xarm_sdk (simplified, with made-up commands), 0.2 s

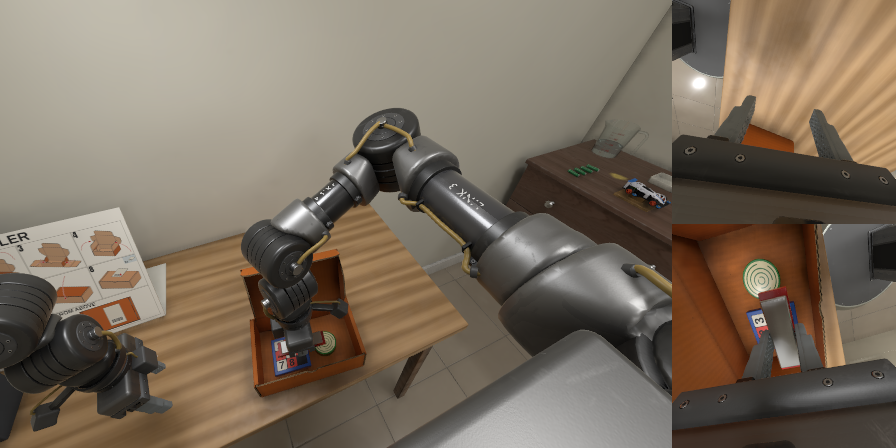R 387 -71 102, 0 -1 -100, -99 14 0, 27. L 411 196 118, 2 -17 -98, 99 14 -1, 67. Base. Head -25 44. Camera 125 -34 694, 66 -30 -69, -42 -91 0
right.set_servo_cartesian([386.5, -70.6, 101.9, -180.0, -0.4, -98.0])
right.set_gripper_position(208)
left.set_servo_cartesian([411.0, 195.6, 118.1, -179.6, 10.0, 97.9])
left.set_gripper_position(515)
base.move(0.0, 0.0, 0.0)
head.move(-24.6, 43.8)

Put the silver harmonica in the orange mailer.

right.set_servo_cartesian([399.4, -52.2, 86.7, -179.9, -0.2, -98.0])
right.set_gripper_position(121)
left.set_servo_cartesian([411.0, 195.2, 118.2, -179.6, 10.1, 97.8])
